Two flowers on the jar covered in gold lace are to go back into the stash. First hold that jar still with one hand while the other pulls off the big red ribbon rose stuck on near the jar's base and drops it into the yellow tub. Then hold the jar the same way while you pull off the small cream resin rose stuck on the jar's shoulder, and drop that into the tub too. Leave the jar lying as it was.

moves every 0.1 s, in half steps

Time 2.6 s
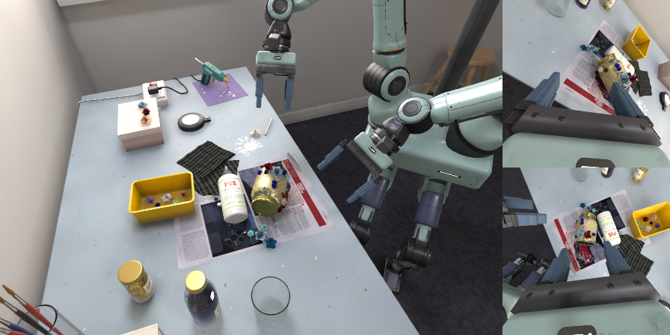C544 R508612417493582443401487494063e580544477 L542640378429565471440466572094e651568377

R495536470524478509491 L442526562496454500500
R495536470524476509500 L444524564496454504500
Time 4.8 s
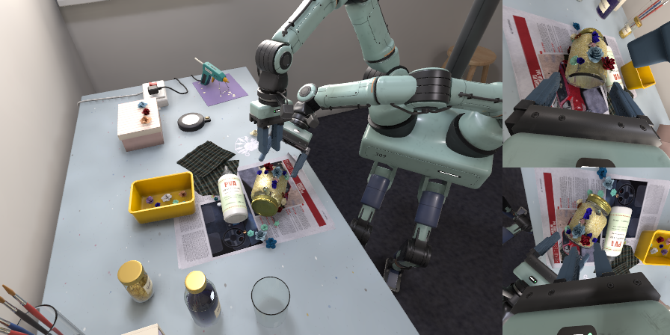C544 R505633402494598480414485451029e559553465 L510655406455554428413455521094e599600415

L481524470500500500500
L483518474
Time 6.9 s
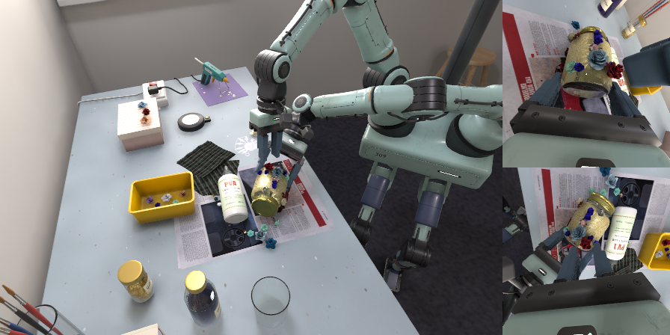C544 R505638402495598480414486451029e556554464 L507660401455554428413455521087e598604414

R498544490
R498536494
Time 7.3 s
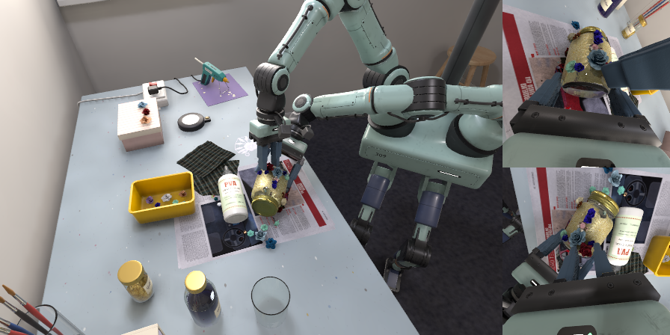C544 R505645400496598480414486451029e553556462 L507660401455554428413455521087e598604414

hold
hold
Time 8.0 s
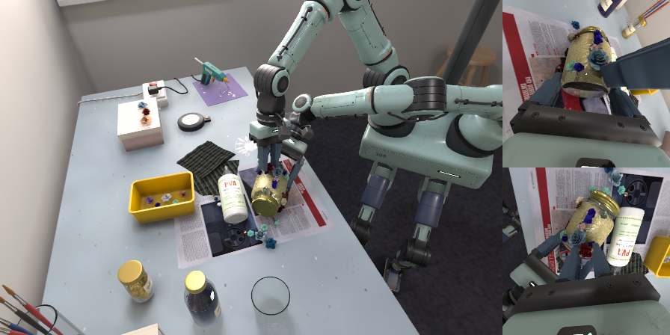C544 R505646400496598480414486451025e553557462 L507660401455554428413456521087e598604414

R500498498500500500497
R500496498
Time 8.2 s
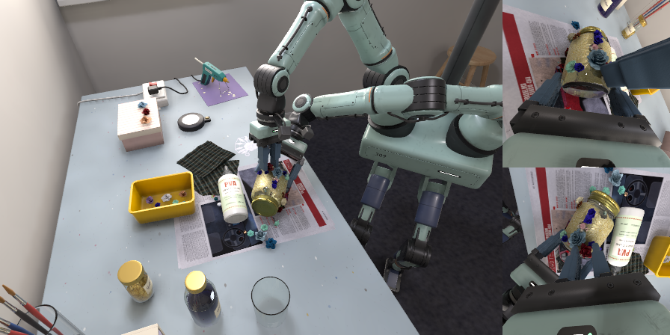C544 R505646400496598480414486451024e553557462 L507660401455554428413455521087e598604414

R500490498500500500497
R502486498
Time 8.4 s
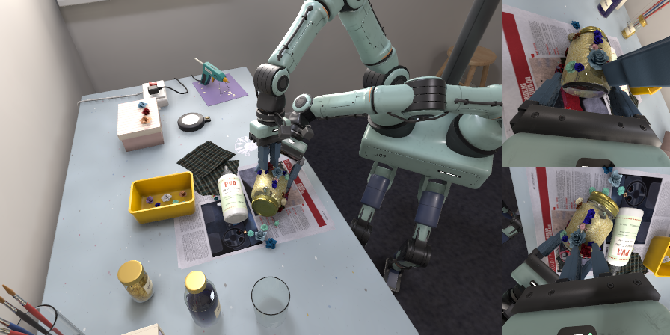C544 R505645400496598480414486451023e553557462 L507660401455554428413455521087e598604414

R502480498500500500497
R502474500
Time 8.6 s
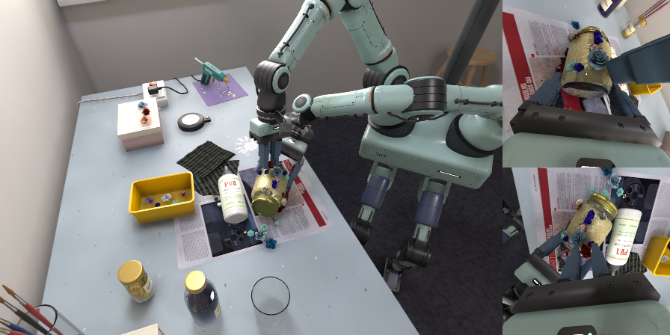C544 R505644400496598480414486451022e554556462 L507660401455554428413455521087e598604414

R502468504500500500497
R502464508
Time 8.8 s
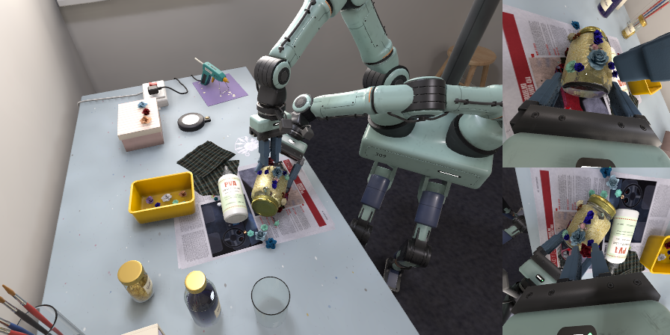C544 R505640400496598480414486451022e555555463 L507660401455554428413455521087e598604414

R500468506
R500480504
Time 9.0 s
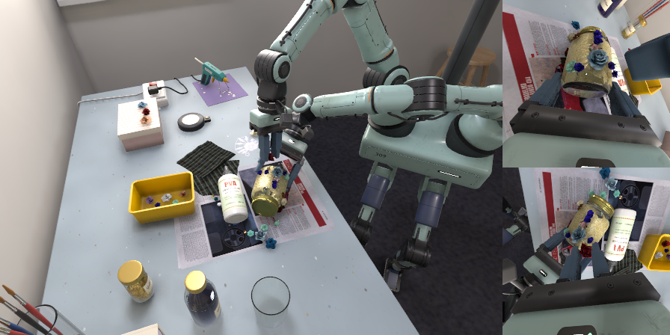C544 R505638401496598480414486451023e556554463 L507660401455554428413455521087e598604414

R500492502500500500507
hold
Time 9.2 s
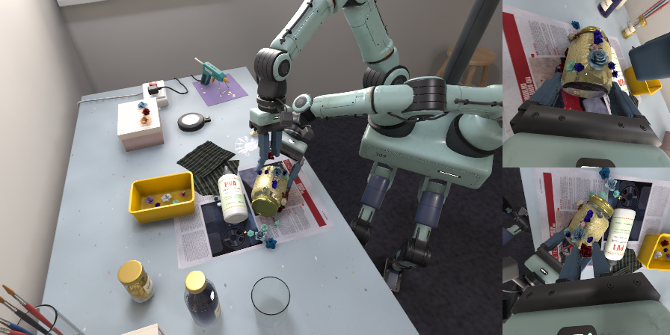C544 R505637401496598480414486451025e556554464 L507660401455554428413455521087e598604414

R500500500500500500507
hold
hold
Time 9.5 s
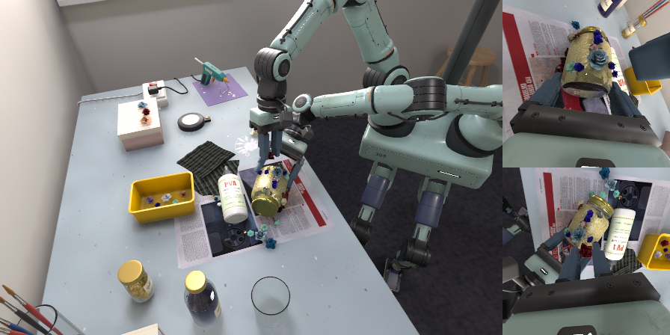C544 R505637401496598480414486451026e556554464 L507660401455554428413455521087e598604414

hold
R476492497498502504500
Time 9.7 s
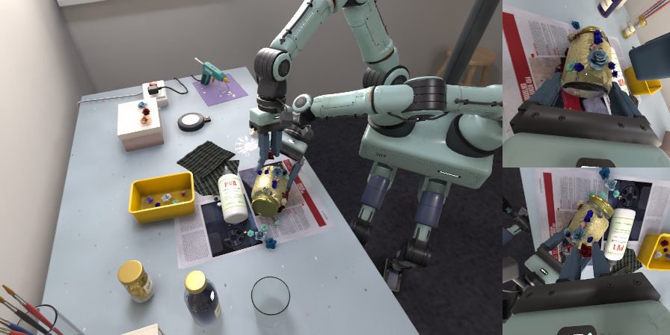C544 R505637401496598480414486451024e556554464 L507660401455554428413455521087e598604414

R450486493498502508507
R420484488498502514500
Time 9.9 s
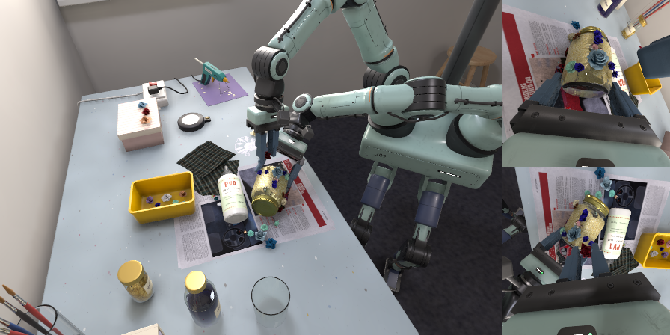C544 R502635400494598479414484451023e555555463 L507660401455554428413455521087e598604414

R402488485496504518507
R384492483495504522500
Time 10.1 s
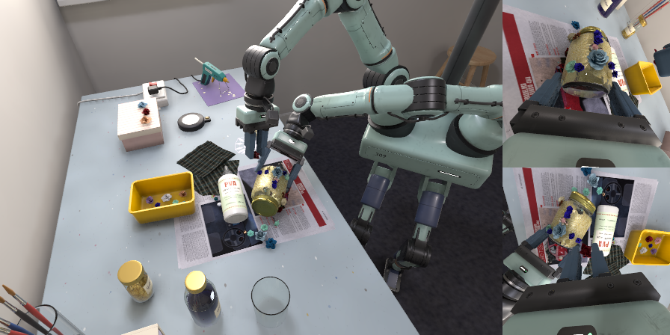C544 R493634399489597479415480452022e552557461 L507660401455554428413455521087e598604414

R373498481495506526507
R367504482495506528500
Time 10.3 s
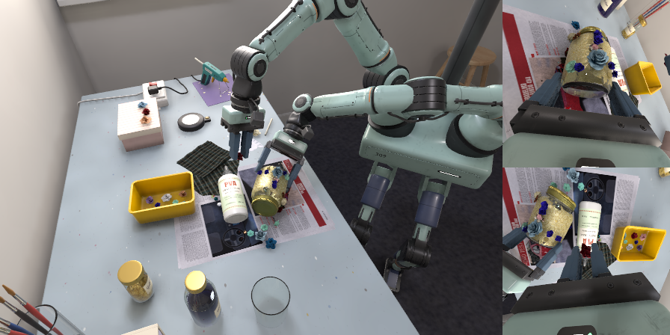C544 R485634398484596477415475453021e548561459 L507660401455554428413455521087e598604414

R367512480495506530507
R367518480493506532500e447560473
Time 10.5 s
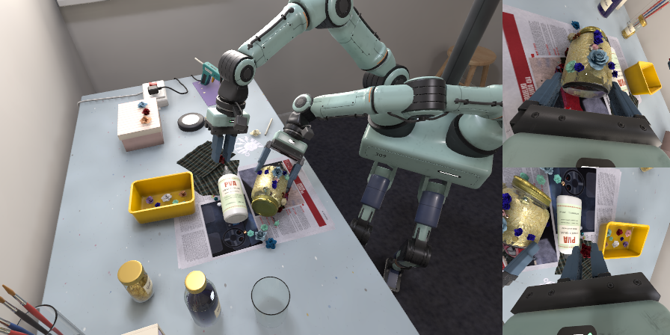C544 R470635396473593476417465456020e543566456 L507660401455554428413455521087e598604414

R369524479493506532507e447566473
R375532481495506530500
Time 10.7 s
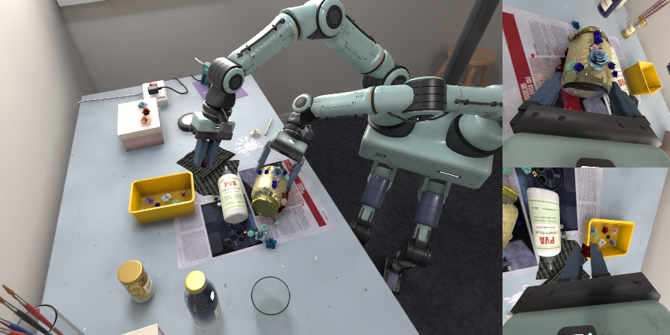C544 R459637394464590475420456458020e538572454 L507660401455554428413455521087e598604414

R383538481495504526500
R402548483495504522507
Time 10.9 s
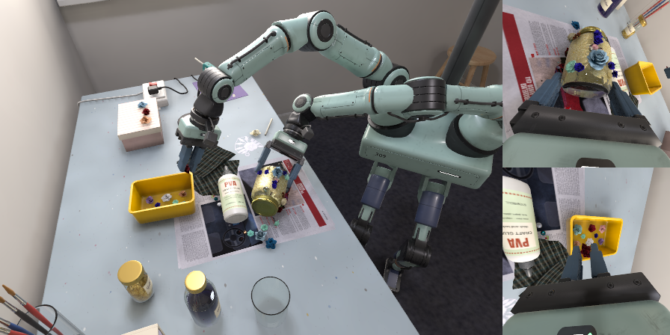C544 R450639393458587475423451460019e534578451 L507660401455554428413455521087e598604414

R420552484497504520500
R444554488496502514500
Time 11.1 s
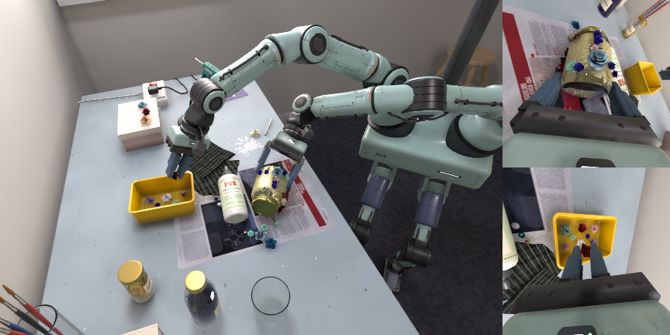C544 R440644391451583474426445462019e531585448 L507660401455554428413455521087e598604414

R464548489498502510500
R482534496498500504507
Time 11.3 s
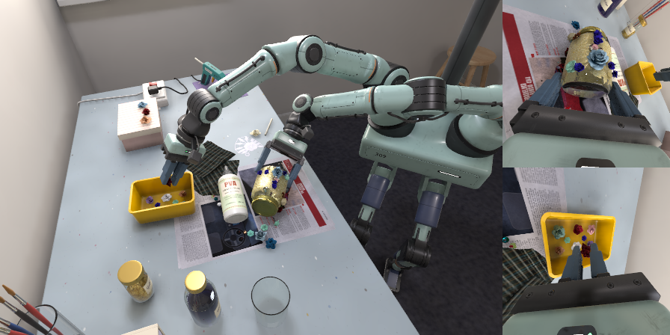C544 R436649390448581474428442462019e529590446 L507660401455554428413455521087e598604414

R494516498500500502500
hold
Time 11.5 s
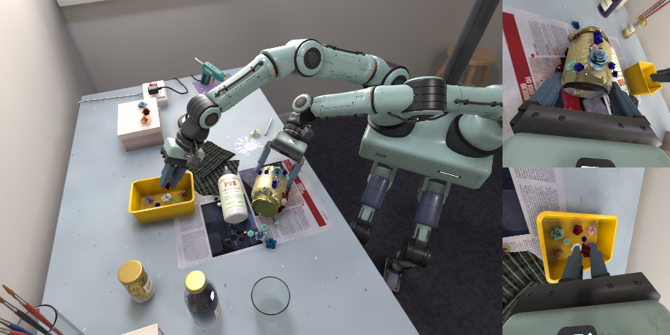C544 R435651390448581473428441463019e528591446 L507660401455554428413455521087e598604414

hold
R500500500500500500516
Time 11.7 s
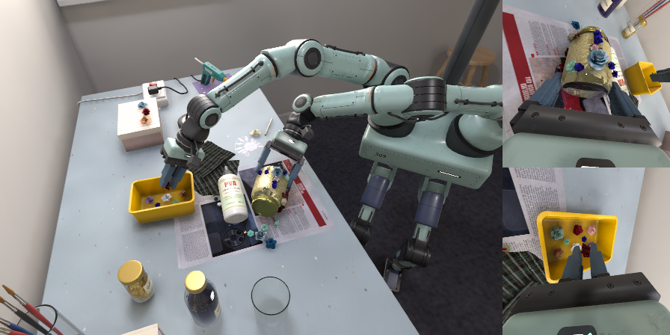C544 R436651390447581474428441462018e528591446 L507660401455554428413455521087e598604414

hold
hold
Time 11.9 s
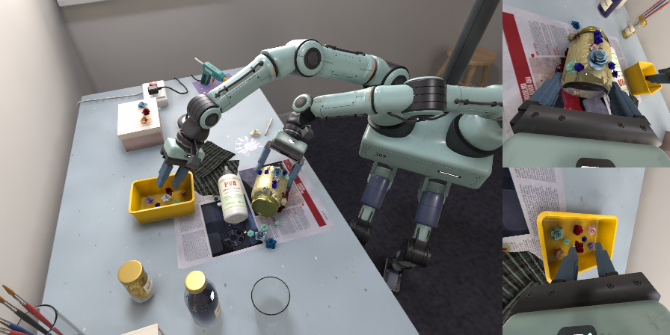C544 R435651390447581474428441462034e528591446 L507660401455554428413455521087e598604414

hold
R502496500
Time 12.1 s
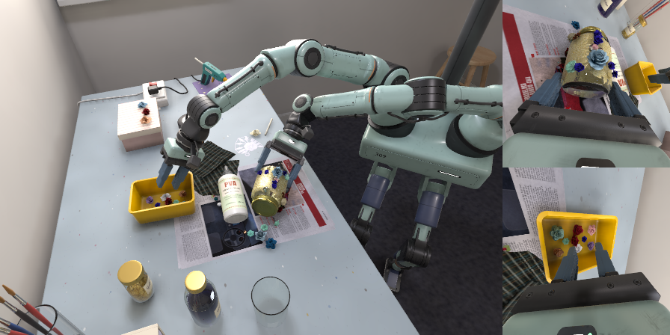C544 R435651390447581474428441462034e528591446 L507660401455554428413455521087e598604414

R512478498
R526458495
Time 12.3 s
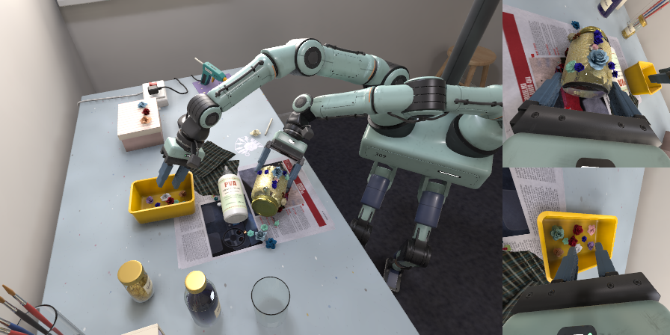C544 R436650390447581473428441462034e529590446 L507660401455554428413456521087e598604414

R552444489502498500500
R578442484504496500500
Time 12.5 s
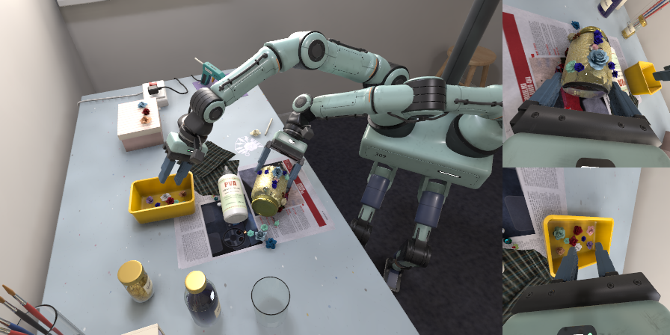C544 R438646389447581473429441462034e531585447 L507660401455554428413456521087e598604414

R601448477504494500500
R617456477504492500497
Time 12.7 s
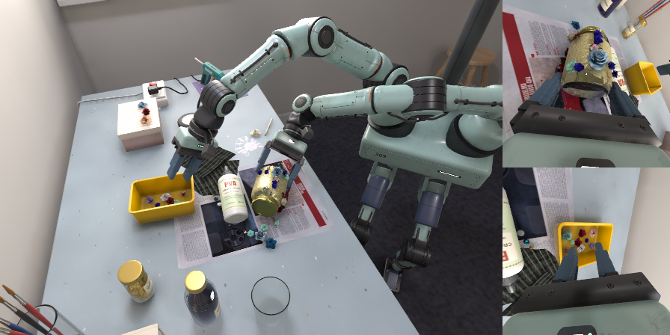C544 R448640387448581474429441460034e536576448 L507660401455554428413456521087e598604414

R625466477506492500500
R629474477506492500500
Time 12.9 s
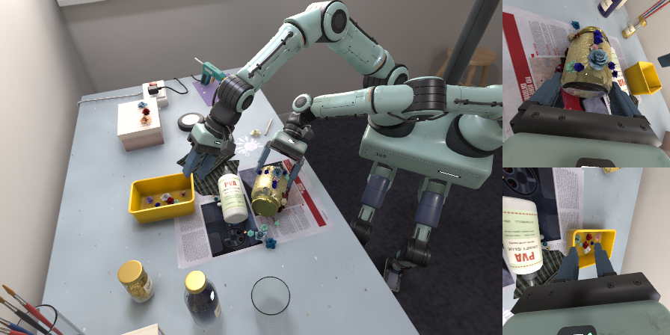C544 R459637385448581473431442458031e543568449 L507660401455554428413456521087e598604414

R631482478506492500500
R632488480506492500497
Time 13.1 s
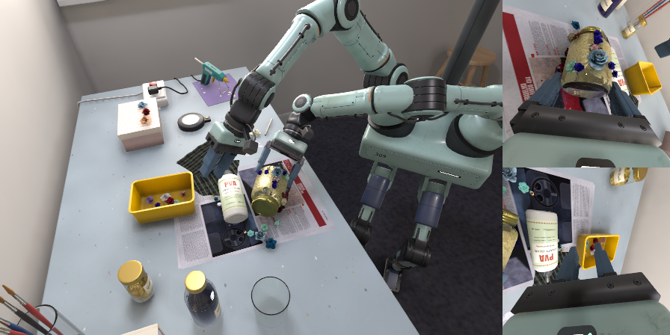C544 R471635383448581473432442455031e549563451 L507660401455554428413456521087e598604414

R632494484506492500500
R632500486506492502500
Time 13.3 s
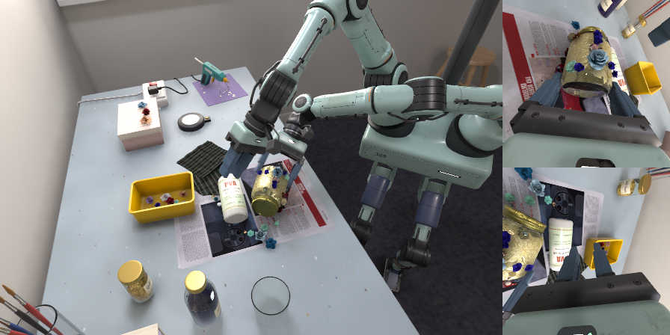C544 R483634381449582473433443452028e553558453 L507660401455554428413456521087e598604414

R634506488506492502500
R632510492506492500500
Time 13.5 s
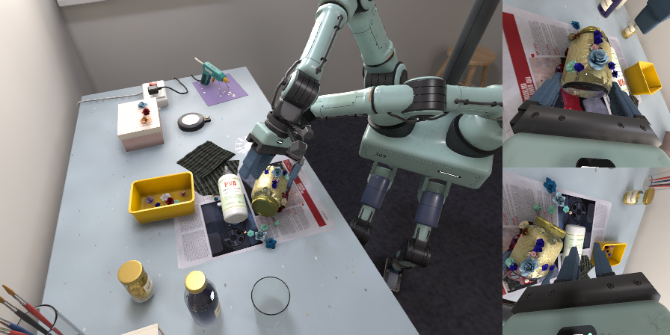C544 R495634380449582474435443449028e557555456 L507660401455554428413456521087e598604414

R628520497506492500500
R620528499506492500500
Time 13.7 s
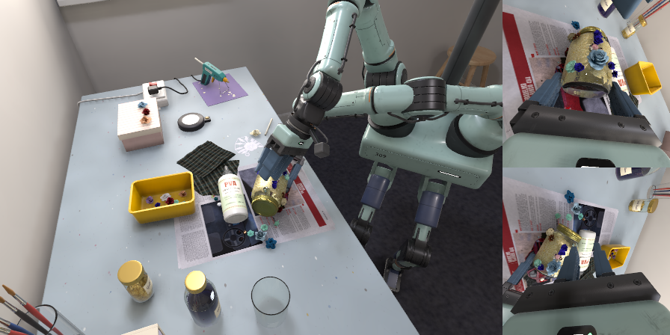C544 R506636380449582474436444447028e560553458 L507660401455554428413455521087e598604414

R600542501
R578548502504496500500
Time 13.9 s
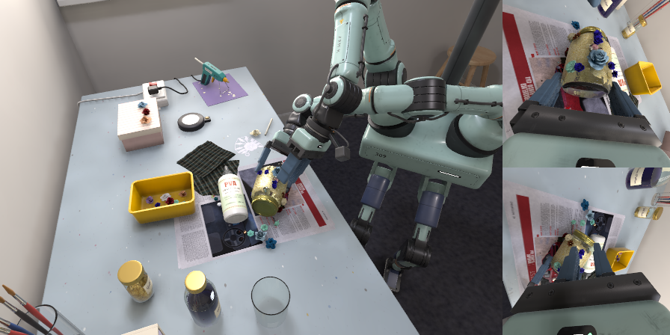C544 R516639380450582474438445445028e561553458 L507660401455554428413455521087e598604414

R546544501
R522532499
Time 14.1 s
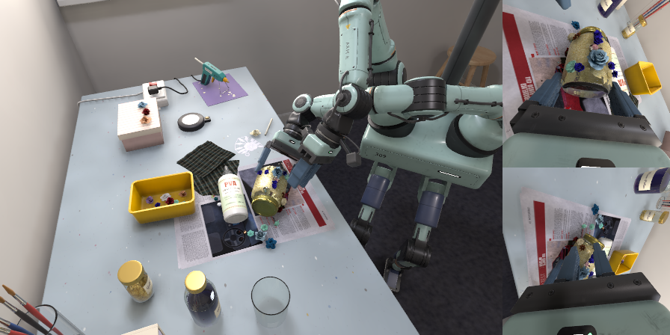C544 R522643380450583474438445444028e561553457 L507660401455554428413455521087e598604414

R506522498
R502524498500498498500
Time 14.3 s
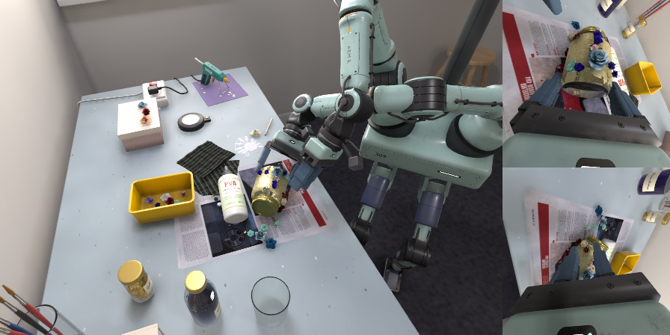C544 R522645380450583474438445443028e561553455 L507660401455554428413455521087e598604414

R500524498e509500480
R498518500e521494477
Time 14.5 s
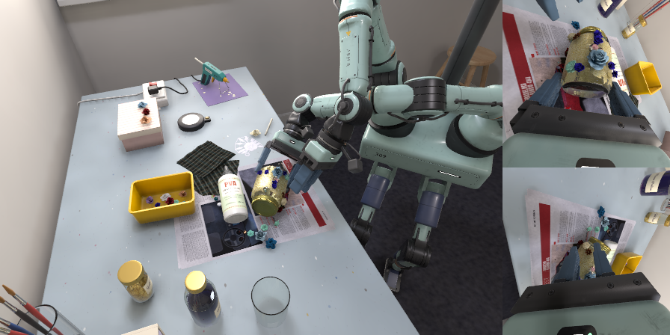C544 R522648380451583474438446443028e561554454 L507660401455554428413455521087e598604414

Re526492481
hold
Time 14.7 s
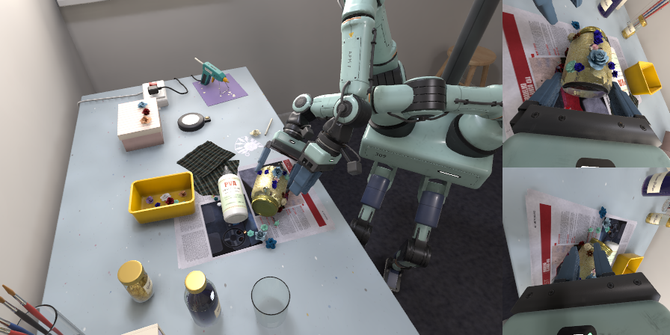C544 R522649380451583474439446443028e563553452 L507660401455554428413455521087e598604414

R498500500
hold
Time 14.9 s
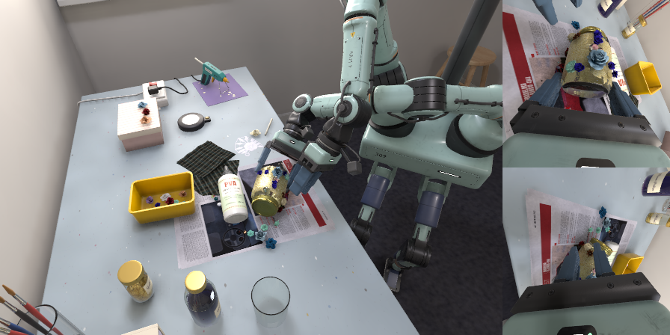C544 R522649380451583474438446443028e564553452 L507660401455554428413455521087e598604414

hold
hold
hold
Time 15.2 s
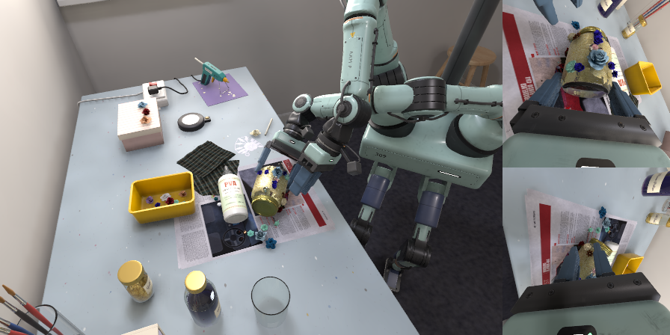C544 R522649380451583474438446443028e564553452 L507660401455554428413455521087e598604414

R494512498e513498480
R488522496500500502500e529498461
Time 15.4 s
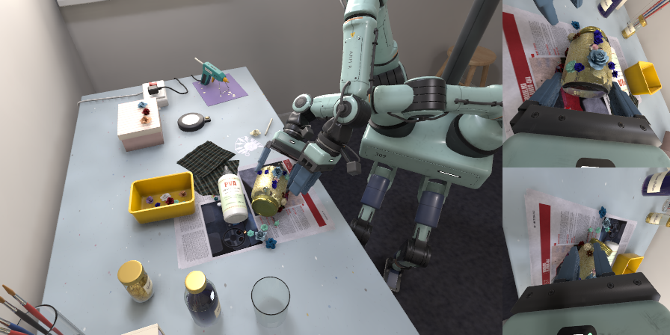C544 R522649380451583474438446443028e564553451 L507660401455554428413455521087e598604414

R484528492e539500447
R478532491e538506443
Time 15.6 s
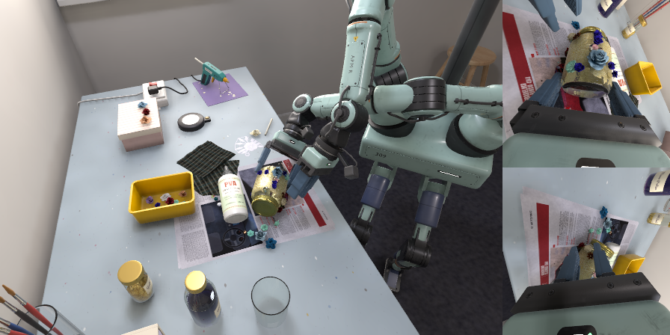C544 R521652379450583474439445443028e568552446 L507660401455554428413455521087e598604414

R474534491e532512441
R476532493e525514447
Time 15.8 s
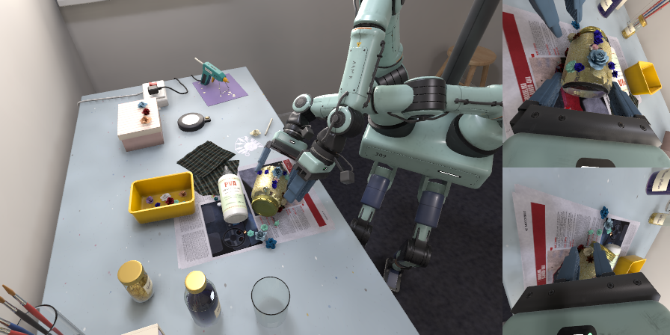C544 R519654378450583474439445443028e571553441 L507660401455554428413455521087e598604414

R482526492e517514460
R488518496e511510472
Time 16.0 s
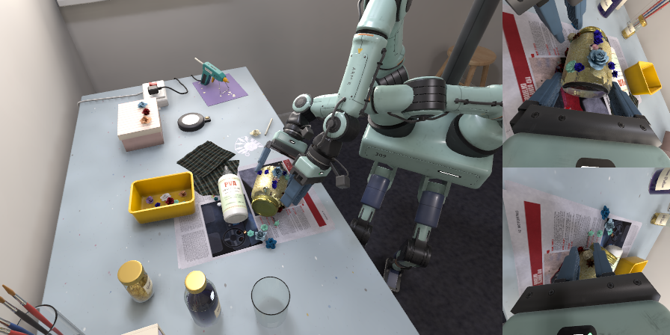C544 R516657377450583474439445443028e573555437 L507660401455554428413455521087e598604414

R492512498e506508482
R496506500e504504490
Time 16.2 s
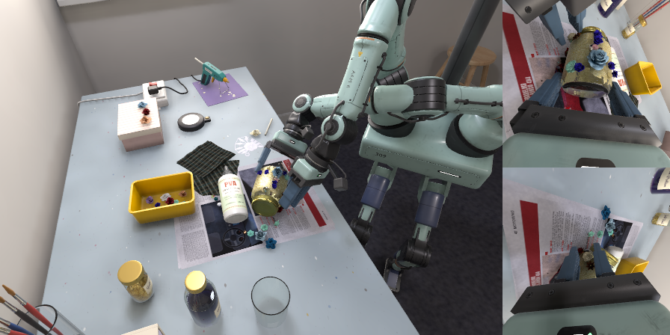C544 R516659377450583474439445443028e573555435 L507660401455554428413455521087e598604414

Re500502496
hold
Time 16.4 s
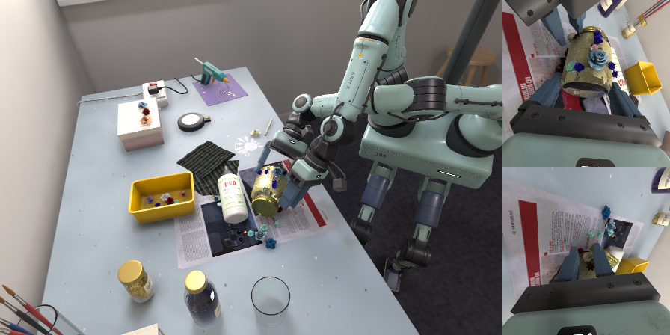C544 R515659377450583474439445443028e573556435 L507660401455554428413455521087e598604414

hold
hold
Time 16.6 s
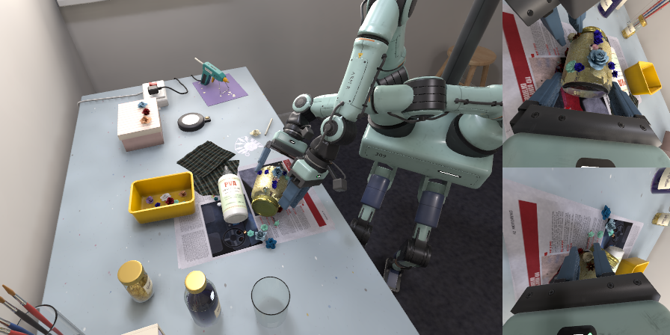C544 R515659377450583474439445443028e573555435 L507660401455554428413455521087e598604414

R500500500500500500496
hold
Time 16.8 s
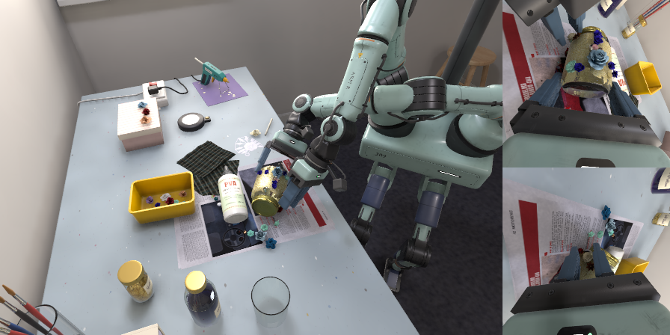C544 R515659377450583474439445443027e573555435 L507660401455554428413455521087e598604414

R500500500500500500496
R500500500500500500496
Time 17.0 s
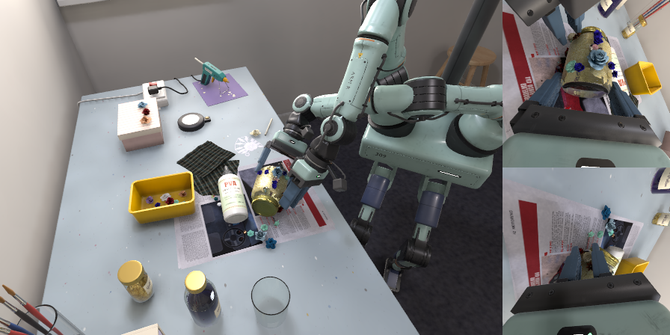C544 R515659377450583474439445443021e573555435 L507660401455554428413455521087e598604414

R500500500500500500496
R500500500500500500496
hold
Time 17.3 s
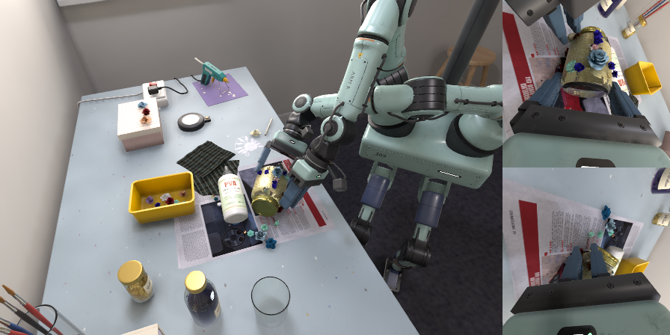C544 R515659377450583474439445443019e573555435 L507660401455554428413455521087e598604414

R500500500500500500496
R500500500500500500505
R504500498
R506498494
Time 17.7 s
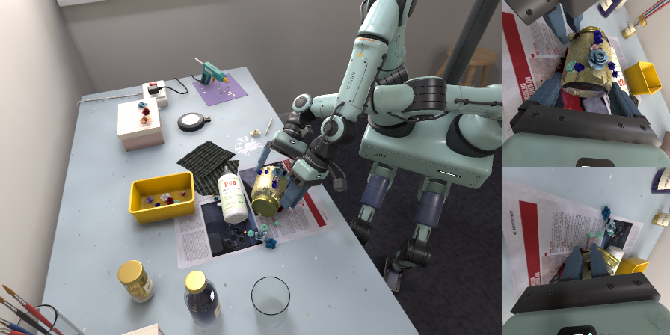C544 R516659377450583474439445443019e573555435 L507660401455554428413455521087e598604414

R510498492e514500494
R512494492e518498494
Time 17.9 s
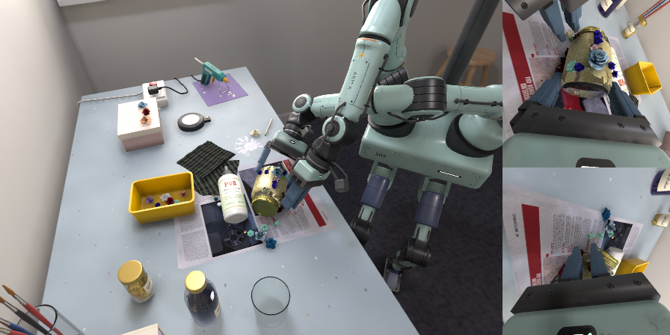C544 R516659376450583474439445443019e574555434 L507660401455554428413455521087e598604414

R514488496e518494502
R516480500e512490512
